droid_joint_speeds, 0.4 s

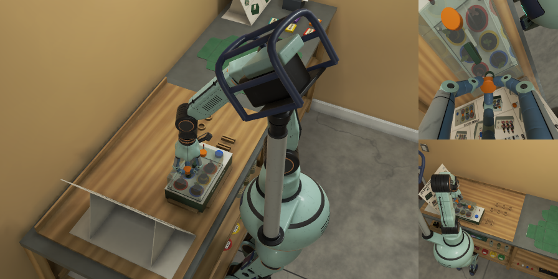R joints -22 0 135 -2 40 -97, 288 118 1043, 1 1 -100, -51 86 0, 22, tips 0 -18 146, 16 9 146, -17 11 146. Torso joints 314. Base. Camera -232 1050 2313, 29 -63 -72, -90 -44 2

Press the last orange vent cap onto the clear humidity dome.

[0.00, -0.01, 0.02, 0.00, -0.01, 0.00, 0.95, 0.000, 0.000, 0.000, 0.000, 0.000, 0.000, -0.001, -0.002, -0.004, 0.000, 0.000, 0.000, 0.000]
